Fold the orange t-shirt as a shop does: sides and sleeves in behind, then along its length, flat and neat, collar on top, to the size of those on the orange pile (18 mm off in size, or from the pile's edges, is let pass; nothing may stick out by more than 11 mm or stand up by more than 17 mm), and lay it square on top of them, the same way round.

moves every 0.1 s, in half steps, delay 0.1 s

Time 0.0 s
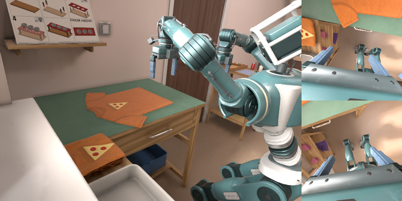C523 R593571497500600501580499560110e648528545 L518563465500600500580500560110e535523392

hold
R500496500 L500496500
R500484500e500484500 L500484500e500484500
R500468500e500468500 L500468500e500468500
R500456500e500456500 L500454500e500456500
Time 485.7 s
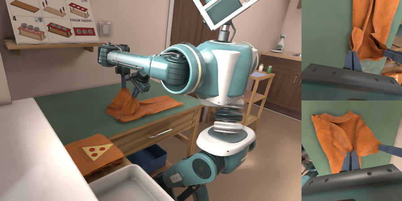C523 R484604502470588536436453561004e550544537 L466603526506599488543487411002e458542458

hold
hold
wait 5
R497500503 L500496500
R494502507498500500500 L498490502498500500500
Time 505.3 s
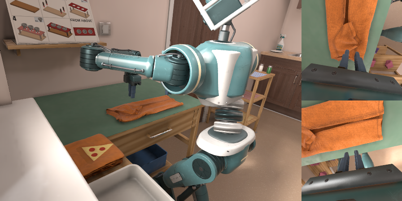C523 R534605521500600500578500563018e591559567 L481604497500600501552501415018e450539430

L500500500500500500500
hold
L500502500500500500540
L502508500500498500540
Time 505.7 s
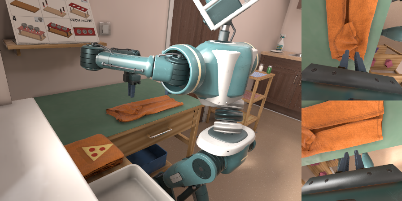C523 R534605521500600500578500563018e591559567 L481604498500600500552500414018e450539430

L502516502500498500540
L499524506500496500540
L498530510500494500540
L500540510500492500540
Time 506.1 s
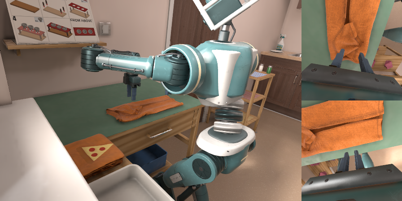C523 R534605521500600500578500563018e591559567 L481608499500600500554500416049e450541431

L500548510500492500500
L499550512500492500500
L501548515500490500500
L501544513502492500500
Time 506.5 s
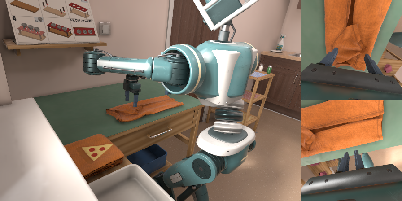C523 R534605521500600500578500563018e591559567 L481618501500600499559499419085e450545434

L500536508502494500500e503508513
L499526506500494500500e502508509
L499518506e502506509
L500512502
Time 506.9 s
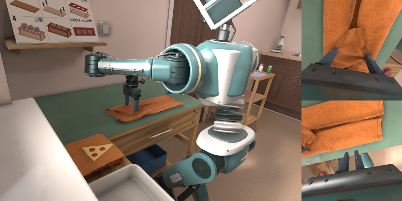C523 R534605521500600500578500563018e591559567 L481625503500600500563500422085e451548437

hold
hold
L500500500500500500523
L500502500
L502504500
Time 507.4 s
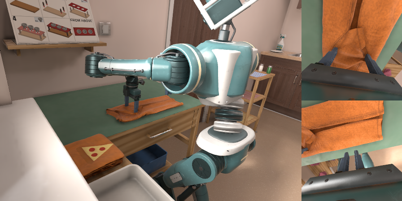C523 R534605521500600500578500563018e591559567 L481626503500600500563500422086e451549438

L502504500502500500500
L500502500
hold
hold
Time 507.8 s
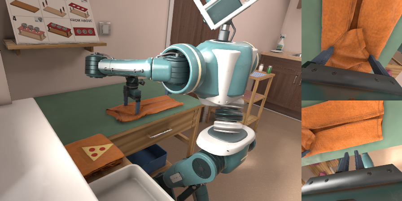C523 R534605521500600500578500563018e591559567 L481626503500600501563501422108e451549438

hold
L500502500
L500504500
L500506500
L500506500
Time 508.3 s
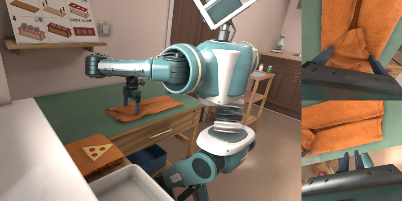C523 R534605521500600500578500563018e591559567 L481627503500600501563501422108e451549438

L500506500
L500506500
L500506500
L500506500
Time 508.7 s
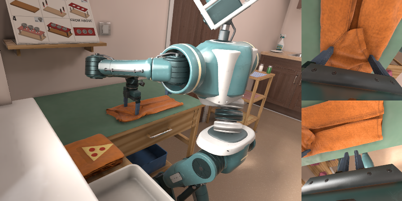C523 R534605521500600500578500563018e591559567 L481628503500600501563501422108e451550438

L500506500
L500506500
hold
L500504500
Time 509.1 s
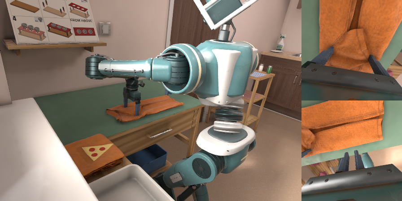C523 R534605521500600500578500563018e591559567 L481629503500600501563501422108e451551438

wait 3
L500494500500500500470
L500484500
L498474500
L497468497498500498500
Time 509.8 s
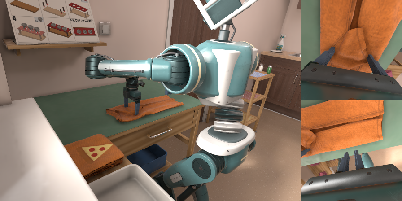C523 R534605521500600500578500563018e591559567 L481628503500600501563501422096e451550438

L491468492
L484472486
L469478475
L457484462
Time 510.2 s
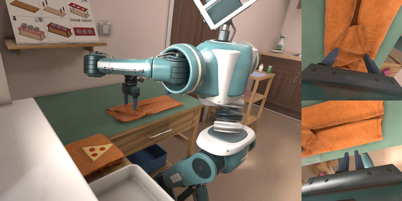C523 R534605521500600500578500563018e591559567 L479621501501600500563500422078e450547435

L450490455500498500500
L448496454
L450504458500496500500
L455514462498494500500e501496459
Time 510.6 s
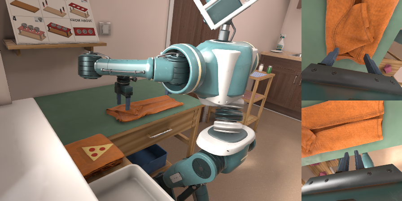C523 R534605521500600500578500563018e591559567 L469619493501600500564500423078e449546422

L460520467
L467520472500496502500
L476520478500496500500
L484516486
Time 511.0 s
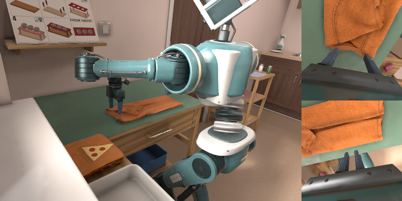C523 R534605521500600500578500563018e591559567 L460622486500600500566500425078e449546415

L491508494
hold
hold
hold
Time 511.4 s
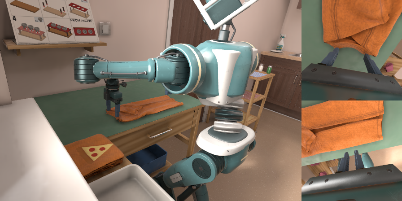C523 R534605521500600500578500563018e591559567 L458624484501600500567499426078e450547413

L500504500
L502510500
L502518500502500502500
L500522502
L500520500
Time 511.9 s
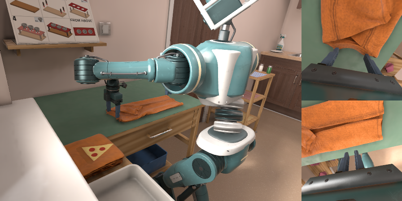C523 R534605521500600500578500563018e591559567 L458626484500600500567500426078e450548413

L500514500
hold
L500502500
hold
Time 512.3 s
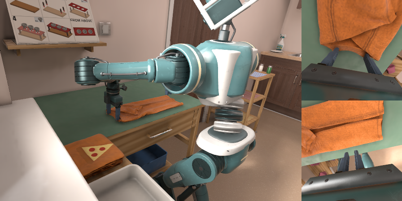C523 R534605521500600500578500563018e591559567 L458629484500600500567500426078e450549414

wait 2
L500502500
hold
L500504500
hold
L500502500
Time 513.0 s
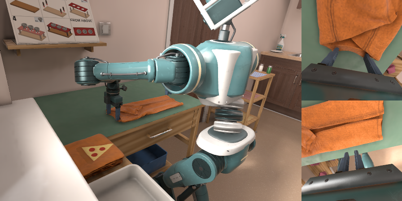C523 R534605521500600500578500563018e591559567 L458630484500600500567500426078e450549414

L500502500
L500504500
hold
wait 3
L498502500500500500520
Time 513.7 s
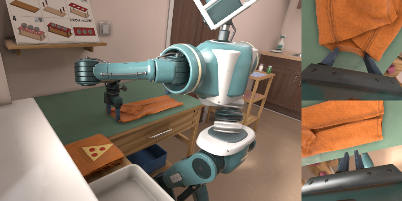C523 R534605521500600500578500563018e591559567 L458630484500600500567500426078e450549414

hold
L498502498
L497502497500502500500
L495502495500504500500
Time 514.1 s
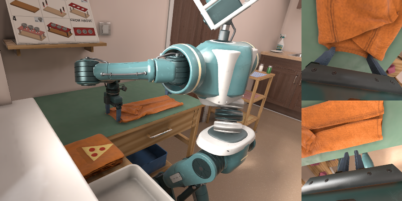C523 R534605521500600500578500563018e591559567 L458630484500600500567500425098e450549414

L495502495500504500500
L495502495500504502500
L493502494500504502500
L493502494500504500500
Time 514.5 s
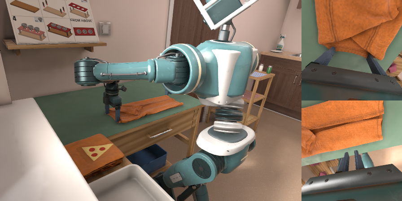C523 R534605521500600500578500563018e591559567 L457630483500600500564500423098e450549413

L495502495500504500500
L495502497500504500500
hold
hold
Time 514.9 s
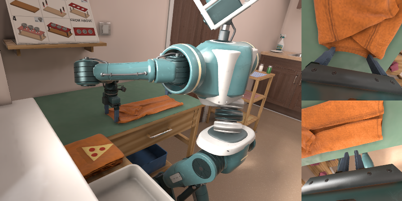C523 R534605521500600500578500563018e591559567 L456630482500600500562500422098e450549412

L498502498
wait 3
L500490500
L500476500
L503462503
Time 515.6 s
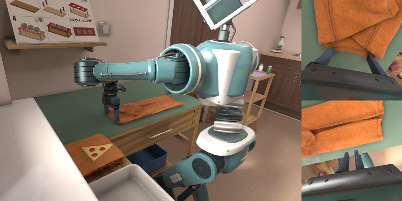C523 R534605521500600500578500563018e591559567 L456629482500600500562500422098e450549412

L507454506
L510452510
L514458513500498500500
L524464522
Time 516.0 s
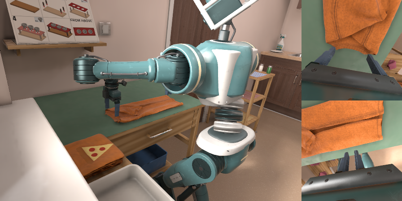C523 R534605521500600500578500563018e591559567 L457621483500600500562500422098e450546411

L531468527
L531476527
L526484522
L516494512
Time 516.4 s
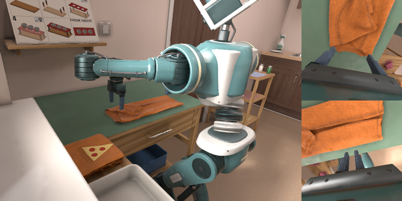C523 R534605521500600500578500563018e591559567 L463614488500600500563500422098e449544416

hold
hold
hold
B500498500
B501491500
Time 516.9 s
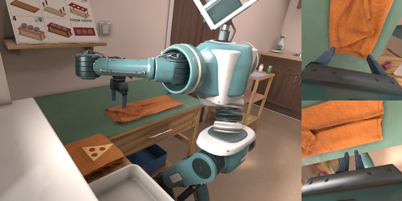C523 R534605521500600500578500563018e591559567 L465613489500600500563500422098e449544418

B502483500
B503479500
B502481500
B501488500
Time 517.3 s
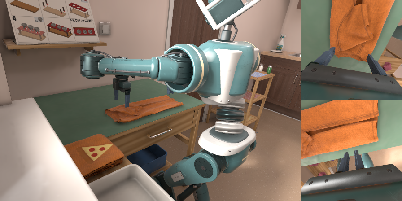C523 R538605525500600500578500563018e595559572 L469613494500600500563500422098e453544422

hold
hold
hold
hold
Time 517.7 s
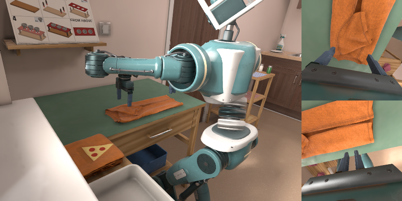C523 R540605527500600500578500563018e597559574 L471613496500600500563500422098e455544424

hold
R502502500500500500525 L506498510500504500460
R503504503 L512494521500510500460
R507506506 L521490535500518500460
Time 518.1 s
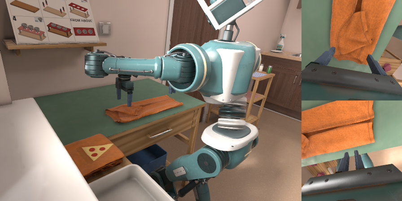C523 R540605527500600500578500563018e597559574 L471613496500600500562500422097e455544425

R511508506 L527488547500524500460
R512512509 L533486558500530500464
R512512511 L538484563500534500500
R514512509 L541484566500536500500
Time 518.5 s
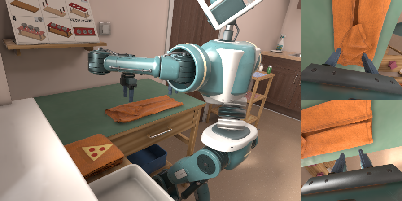C523 R542607528500600500578500563043e600560574 L477611506500600500548500412060e455544435

R514512509 L543486567500536500500e516492577
R514512509 L541490566500536500500e519492574
R512512509 L542492562500536500500e523494573
R510512508 L540494560500536500500e525500567
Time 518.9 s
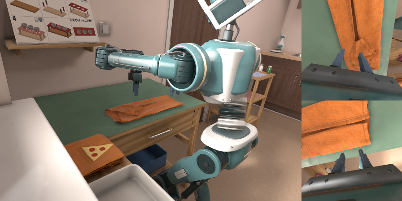C523 R545610530500600500578500563043e604561575 L486608520500600500523500403042e459542451

R510510508 L543494558500536500500e527496563
R510508508 L544496554500536500500
R510508508 L544498550500536500500
R511508506500498502500 L543500548500534500500
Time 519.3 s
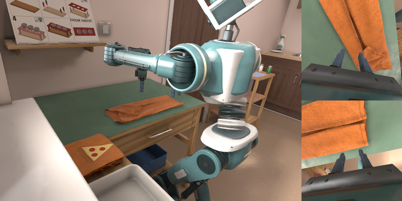C523 R547612532500600500578500563043e607562576 L494607532500600499497499400042e464542465

R511508506 L545502547500530500500
R509508506500500502500 L547504547500528500500
R507506506 L547508547500528502500
R507506506498500502500 L547512547498528502500
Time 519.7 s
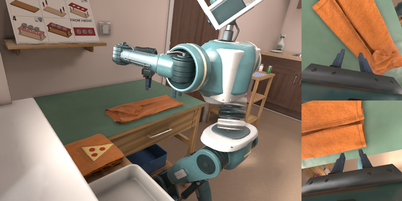C523 R549613533499600500577501563043e611562576 L504607542500600499474499404042e472543476

R507504506 L550514545498528502500
R505504505 L550514545498528500500e551504548
R505504505500500502500 L548516545500528500500
R505506507 L544518542500526500500
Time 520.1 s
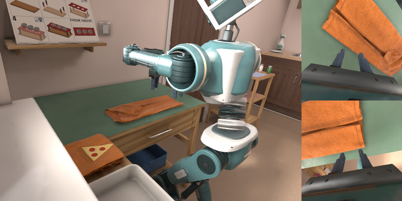C523 R551614535498600499577502563043e614563576 L514610552498600497454497411042e482545487

R505506507498500502500 L543520538498526502500
R507506506498500502500 L541520537498528502500
R509506506 L540520535500528502500
R509508506500500502500 L534520530500528500500
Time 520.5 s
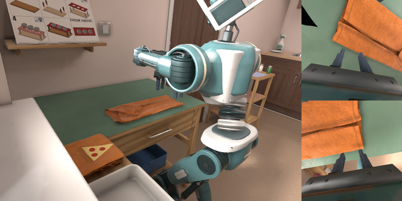C523 R552616536497600497577504563043e617563576 L524614561497600496437495422042e494548495

R509508508 L531522525498526500500
R510510510498500502500 L528522522498520502500
R512514511498500502500 L524520522500512502500
R514520511497502503500 L521522519500506502500
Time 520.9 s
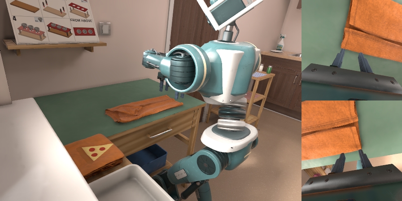C523 R554617537496600497577505563043e621564576 L530618566496600496424494435042e505551500

R516524512 L517524514500502502500
R516522514500500502500 L516522512500500502500
R514520511500498502500 L512518509500500502500
R510516508 L509512506e524520503
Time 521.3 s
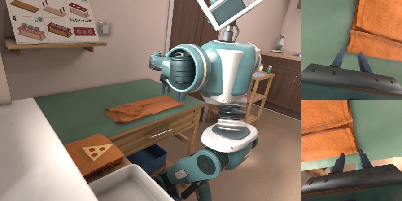C523 R557622540494600495578508563043e627565576 L534623570494600495422493437042e514555503

R507512506500500502500 L503508503500500502500e517532497
R503506505 L500506500e507526495
hold
L498500500
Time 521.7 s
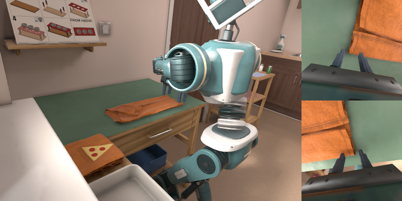C523 R559625541493600495577509563043e630565575 L535625570493600495422491438042e517559502

hold
R500500500498500500493 L500500500500500500493
R498504498 L500504500
R498508498 L498508498
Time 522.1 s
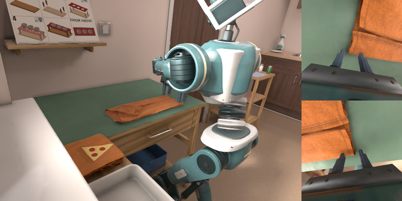C523 R559624541493600494577509563041e630565575 L535625570493600495422491437038e517560502

R497514497 L497514495
R496518499 L497518495
R496516499500502500500 L498516498498498500500
R498512500 L498512498
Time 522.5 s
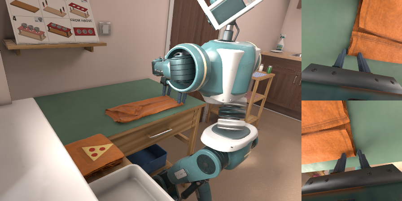C523 R558627541493600494577509563036e629567575 L535628570493600495422491438035e517561502

hold
R500502498 L498502500
hold
hold
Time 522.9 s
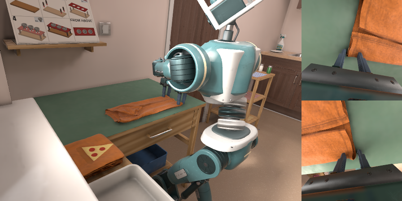C523 R558629541493600494578509562036e629568575 L534629569493600494423491437035e517562502

hold
R500502500 L500502500
R500504500 L500504500
R500504500 L500506500
R500504500 L500506500
R500506500 L500506500
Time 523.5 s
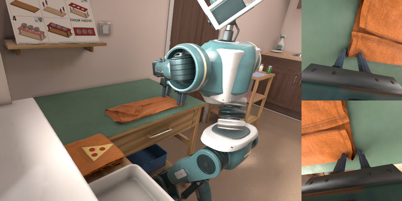C523 R558629541493600494578509562036e629568575 L534630569493600494423491437035e518562502

R500506500 L500506500
L500506500
hold
hold
R500504500500500500485 L500506500500500500486
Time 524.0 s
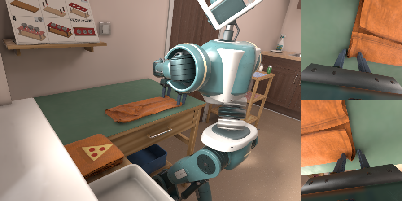C523 R558630541493600494578509562036e629568575 L534630569493600494423491437035e518562502

hold
hold
hold
hold
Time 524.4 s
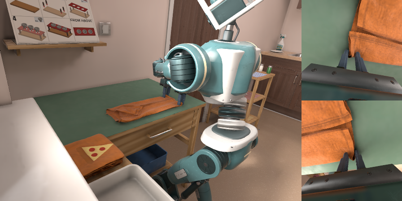C523 R557629540492600494578509562021e629568575 L534631569493600494423491437022e518562502

hold
hold
R502506502
L502504500
hold
hold
R502504502500500498500
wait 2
R502506500500500498490 L500506500500500498490
R502506500500500498490 L500506500500500498490
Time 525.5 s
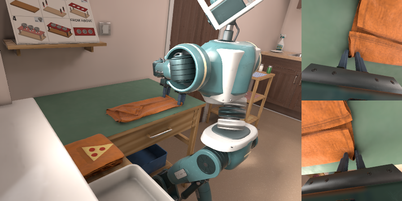C523 R557629541493600494578509562021e629568575 L534630569493600494423491437022e518562502

R502504502500500498490 L502506500500500498492
R502506502500500500494 L504506501500500498494
R502506502500500500494
L500506500500500500500
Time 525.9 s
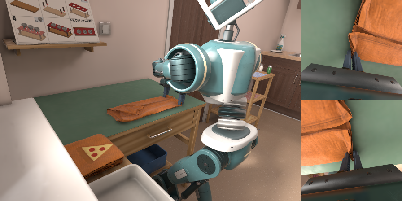C523 R557629540493600494577509563008e629568575 L534630569493600494423491437005e517562502

hold
R502504500
hold
R502506500500500498490
hold
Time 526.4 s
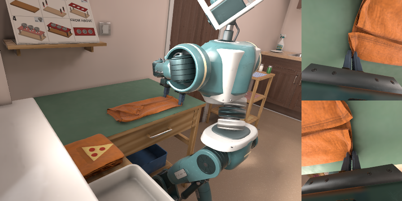C523 R557629541493600494577509563005e629568575 L534630569493600494423491437005e517563502

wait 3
R502504502
hold
R500506500
R500506500
hold
